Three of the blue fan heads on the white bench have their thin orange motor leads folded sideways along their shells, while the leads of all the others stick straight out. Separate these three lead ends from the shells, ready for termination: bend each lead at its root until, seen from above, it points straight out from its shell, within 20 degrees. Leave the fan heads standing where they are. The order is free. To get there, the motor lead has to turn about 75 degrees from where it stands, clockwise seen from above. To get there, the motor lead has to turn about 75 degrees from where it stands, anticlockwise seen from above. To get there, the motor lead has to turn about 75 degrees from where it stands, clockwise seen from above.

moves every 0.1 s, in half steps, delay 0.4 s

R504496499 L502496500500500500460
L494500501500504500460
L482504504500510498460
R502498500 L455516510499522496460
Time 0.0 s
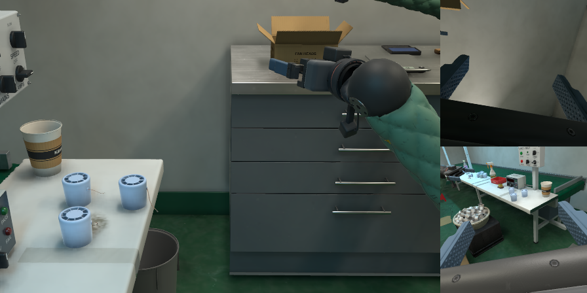C524 R579547638437507423422488562110e735572700 L538562479461507592408487463110e647645409

L427526515495536497460
L404536518487546499464
L391544519478552501500
R504496501 L391548517468550505500
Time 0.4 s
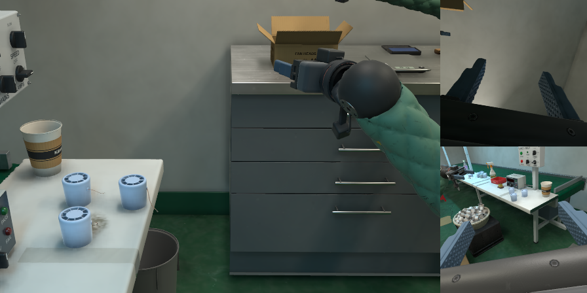C524 R579547638437507423422488562110e735572700 L535563479466508594406488467060e645644409

L394550514459544509500
R506496501 L396550512452538515500
L399550509445530519500
L401552506441524522500
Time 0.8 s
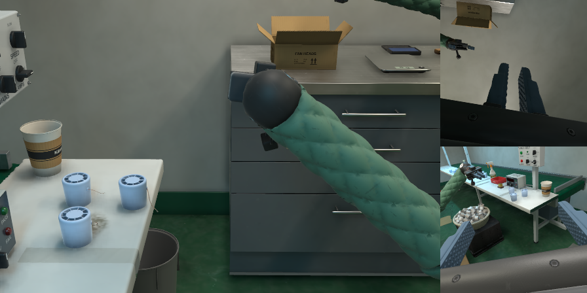C524 R579548638437507422422488562110e735572700 L514572483499518598401487501015e622632405

L404552504436516525500
L404552502433508528500
L420540498440502526500
L443528495455496521500
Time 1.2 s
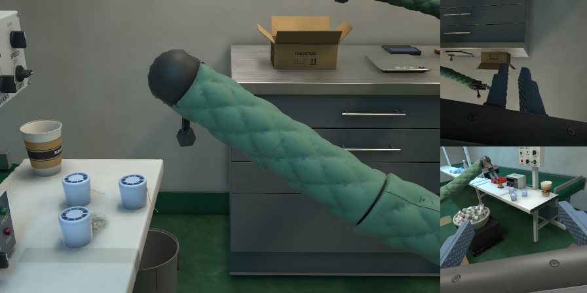C524 R579547638437507423422488562110e736572700 L492583485520551584407483532015e594606400

R504496499 L460520497467494516500
L465518500471492515500
L465518500470494513500
L469516497472494513500e468434520
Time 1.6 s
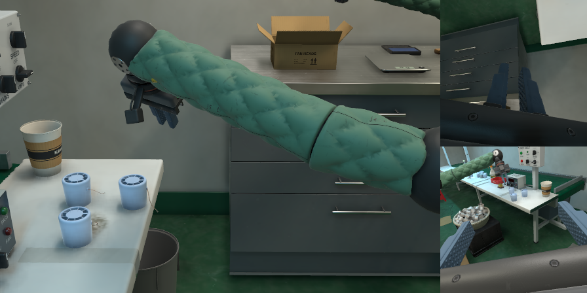C524 R579547638437507422422488562110e736572700 L474593485514583554412486545015e577576398

L474512494474492512500e473480527
L478512495476490510500e475516534
R504496499 L478512495476490510500e476540540
L478510495478490509500e475550545
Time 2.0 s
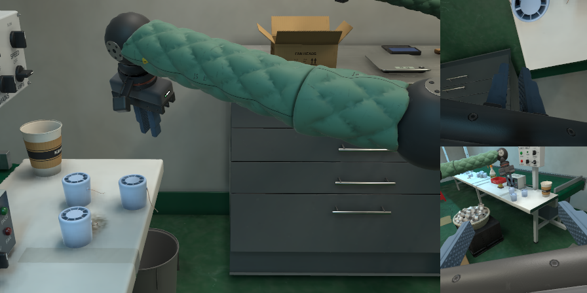C524 R579547638437507423422488562110e736572700 L465598485505593535411488545015e571560399

L479512497478490509500e476554547
L475510498475488508500e473550553
L469516497469482509500
L462520494461476509500
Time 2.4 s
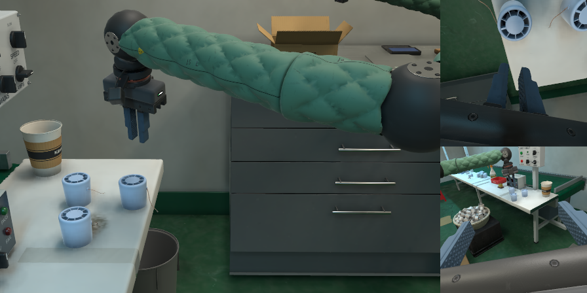C524 R579547638437507422422488562110e736572700 L459601484497598518409489541015e567555403

L460524495457472510500
L456524498459472507500
L461524499466476506500
L469520501480484503500
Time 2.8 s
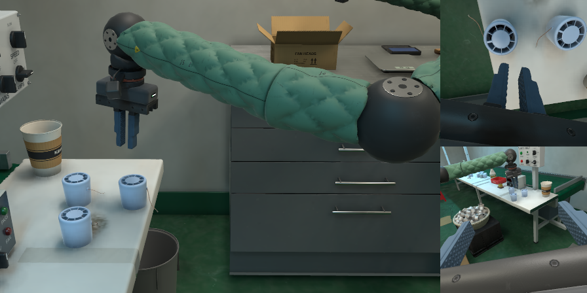C524 R579547638437507423422488562110e736572700 L453605483491600499406492533015e563563411

L480514501490494502500
L492506500
R504496499
hold
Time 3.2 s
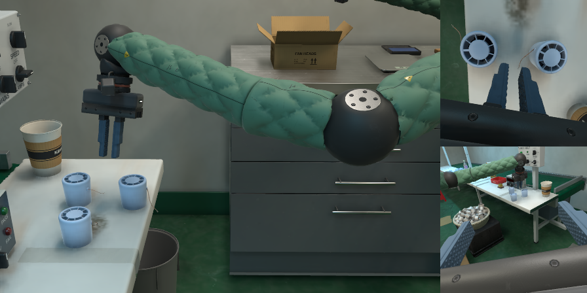C524 R579547638437507422422488562110e736572700 L444610482490596473402495518015e555571427

hold
L502498500
hold
R504496499 L503498503
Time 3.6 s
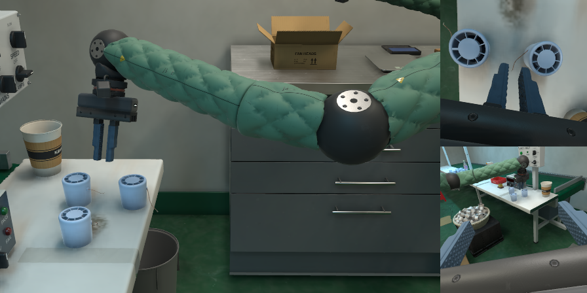C524 R579547638437507423422488562110e736572700 L441612483490594469401494516015e554573432

L503504512
L500518518500502502500
L498534519
L498542511500502500500
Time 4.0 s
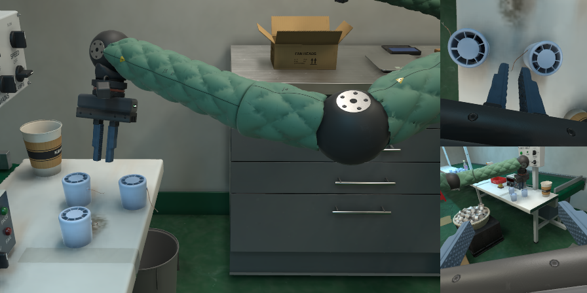C524 R579547638437507423422488562110e736572700 L441612483490594469401494516015e554573432

L499544502
L499540496
L498538492
L500532492
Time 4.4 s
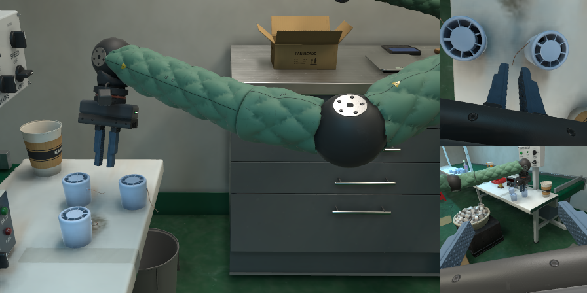C524 R579547638437507422422488562110e736572700 L441617486489594469402494517015e553576434

R502498500 L500530492
R502498500 L500522492
L501512494
L503504495500504500500
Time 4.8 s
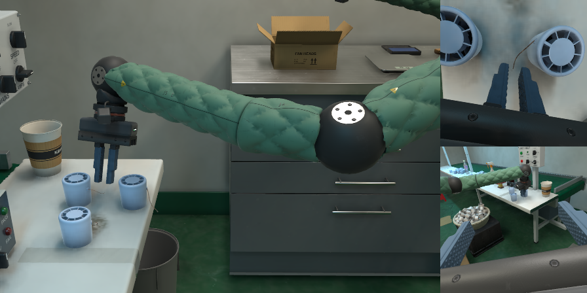C524 R579547638437507423422488562110e736572700 L440627485489594469402494517015e554579436

L505498495500512498500
L506496488497524497500
L507496484497536495500e500488490
L508496482494544493500
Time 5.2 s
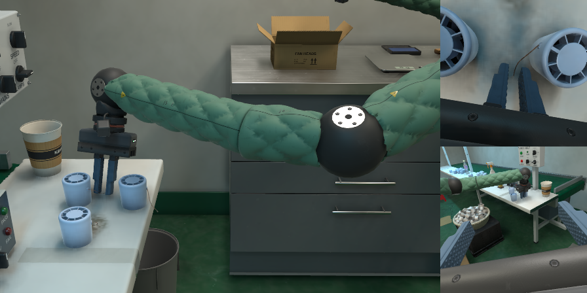C524 R579547638437507423422488562110e736572700 L439632484489594469402494517015e555581436

L508494482494548491500
L506494482493548489500
L505494485493548489500
L503494487492548492500
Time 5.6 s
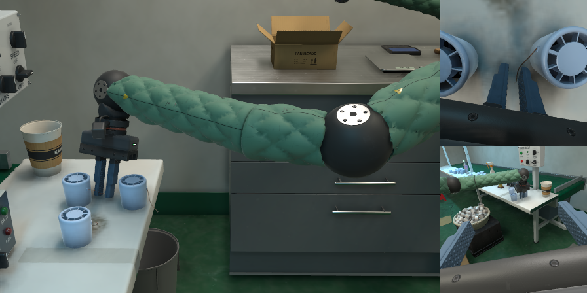C524 R579547638437507422422488562110e736572700 L440632482486594470407498536015e556579432

L503494487492546492500
L503494485492548492500
L501492487494548491500
L502494489492548492500
